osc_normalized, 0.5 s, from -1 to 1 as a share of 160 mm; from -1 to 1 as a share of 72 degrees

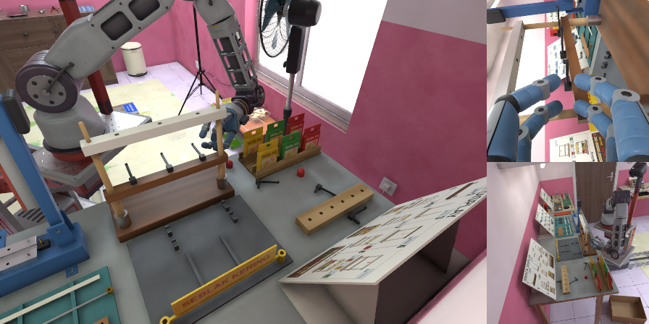R 676 70 158, -14 -99 -9, 8 8 -99, 15, tips 19 -15 146, 18 15 147, -18 15 146, -18 -15 146. Base. Camera 946 -460 572, -24 73 -64, 95 32 1

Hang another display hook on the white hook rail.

[0.266, 0.167, 0.056, 0.143, -0.357, -0.156, 0.80, 0.000, 0.006, 0.005, 0.000, 0.003, 0.000, 0.000, 0.001, 0.005, 0.000, 0.005, 0.005, 0.000, 0.000, 0.000]
